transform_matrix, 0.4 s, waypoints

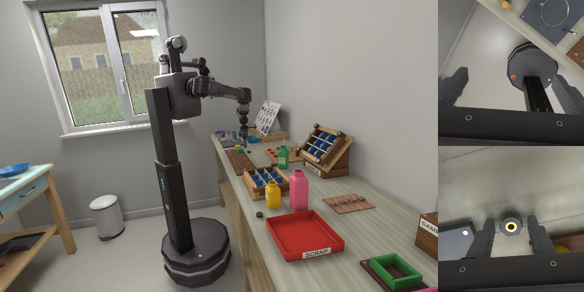R 528 -69 18, -1 0 -100, -64 -77 0, 42. L 443 258 406, 0 0 -100, 0 -100 0, 110. Base. Camera -640 -1281 552, 57 76 -30, 78 -62 -10
right matrix: 0.772 -0.635 -0.006 0.528 -0.635 -0.772 0.001 -0.069 -0.005 0.003 -1.000 0.018; gripper: 0.042
left matrix: 1.000 0.000 -0.002 0.443 0.000 -1.000 0.000 0.258 -0.002 0.000 -1.000 0.406; gripper: 0.110
base: 0.000 0.000 0.000

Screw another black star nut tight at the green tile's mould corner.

right matrix: 0.772 -0.635 -0.004 0.528 -0.635 -0.772 0.002 -0.070 -0.004 0.001 -1.000 0.015; gripper: 0.017
left matrix: 1.000 0.000 -0.001 0.443 0.000 -1.000 0.000 0.257 -0.001 0.000 -1.000 0.406
